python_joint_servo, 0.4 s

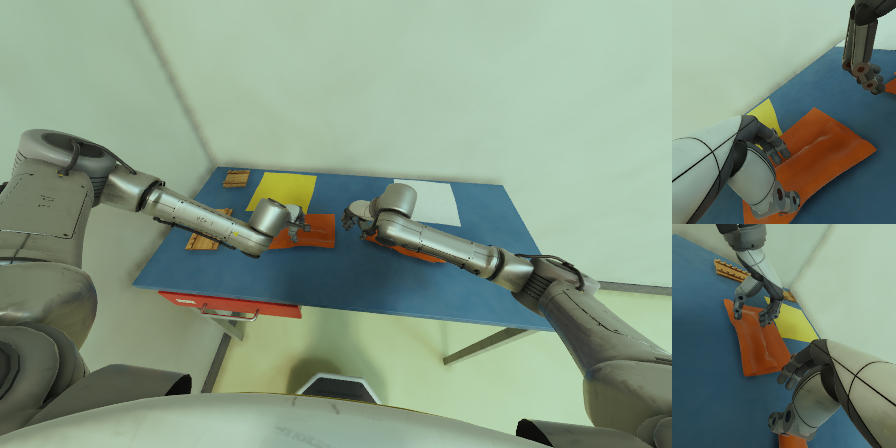R joints 44 34 -61 112 37 -65 31, 588 -6 215, 1 0 -100, 67 74 1, 40, tips 14 23 134, 25 79 135, 7 79 136, -11 79 131. L joints 72 58 -111 120 15 -60 114, 586 189 188, 2 -1 -100, -100 -1 -2, 47, tips 13 -19 134, 25 -82 136, 6 -83 135, -11 -83 131. Torso joints 850. Base. Head 6 50. Camera 133 9 796, 64 7 -77, 11 -99 0
right.servo_j([0.772, 0.596, -1.058, 1.957, 0.639, -1.126, 0.540])
right.gripper.move(0.040)
right.move_thumb(0.014, 0.023, 0.134)
right.move_index(0.025, 0.079, 0.135)
right.move_middle(0.007, 0.079, 0.136)
right.move_ring(-0.011, 0.079, 0.131)
left.servo_j([1.257, 1.004, -1.945, 2.090, 0.270, -1.045, 1.992])
left.gripper.move(0.047)
left.move_thumb(0.013, -0.019, 0.134)
left.move_index(0.025, -0.082, 0.136)
left.move_middle(0.006, -0.083, 0.135)
left.move_ring(-0.011, -0.083, 0.131)
torso.move(0.850)
base.move(0.000, 0.000, 0.000)
head.move(0.106, 0.874)

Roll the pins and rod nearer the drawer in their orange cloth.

right.move_index(0.025, 0.078, 0.135)
right.move_middle(0.007, 0.078, 0.136)
left.servo_j([1.262, 0.993, -1.939, 2.064, 0.296, -1.024, 1.977])
left.gripper.move(0.055)
left.move_thumb(0.012, -0.014, 0.134)
left.move_index(0.025, -0.088, 0.136)
left.move_middle(0.006, -0.088, 0.135)
left.move_ring(-0.011, -0.089, 0.131)
head.move(0.107, 0.874)
